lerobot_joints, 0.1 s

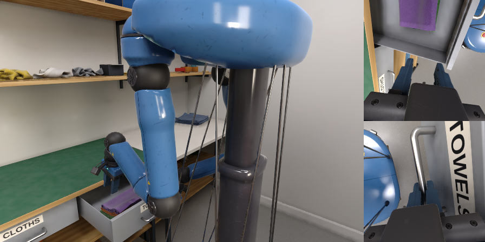R joints -47 -26 99 -4 -45 -45, 277 -22 685, 37 31 -88, 92 1 39, 12. L joints -9 -15 131 -2 -101 -82, 375 179 877, 26 0 -97, -97 0 -26, 42. Torso joints 686. Base. Camera -374 634 1383, 61 -75 -25, -78 -63 1
{"right_j1.pos": -46.9, "right_j2.pos": -25.5, "right_j3.pos": 98.9, "right_j4.pos": -4.4, "right_j5.pos": -45.2, "right_j6.pos": -44.8, "right_grip.pos": 13, "left_j1.pos": -8.7, "left_j2.pos": -15.4, "left_j3.pos": 130.7, "left_j4.pos": -2.3, "left_j5.pos": -100.6, "left_j6.pos": -82.3, "left_grip.pos": 44, "t1.pos": 685.9, "forward.pos": 0.0, "left.pos": 0.0, "turn_left.pos": 0.0}

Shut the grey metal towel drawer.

{"right_j1.pos": -43.6, "right_j2.pos": -23.7, "right_j3.pos": 97.0, "right_j4.pos": -4.6, "right_j5.pos": -43.0, "right_j6.pos": -47.8, "right_grip.pos": 0, "left_j1.pos": -8.6, "left_j2.pos": -15.2, "left_j3.pos": 130.5, "left_j4.pos": -2.3, "left_j5.pos": -100.7, "left_j6.pos": -82.3, "left_grip.pos": 44, "t1.pos": 685.7, "forward.pos": 0.5, "left.pos": -0.2, "turn_left.pos": 0.0}
